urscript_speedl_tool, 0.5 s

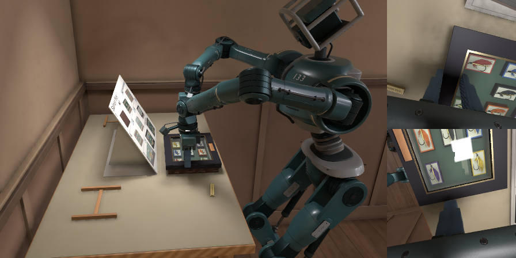R 3 541 1333, 0 100 0, -99 0 -11, 0. L -14 600 1086, 0 100 1, -11 -1 99, 29. Base. Camera 648, 1 40 92, 100 -2 0

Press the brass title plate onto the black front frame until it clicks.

speedl(in_tool([0.000, 0.000, 0.000, 0.00, 0.00, 0.00]), a=5) # right
rq_move(254) # right
speedl(in_tool([0.000, 0.000, -0.005, 0.00, 0.00, 0.00]), a=5) # left
rq_move(148) # left
set_base([0.000, 0.000, 0.000])
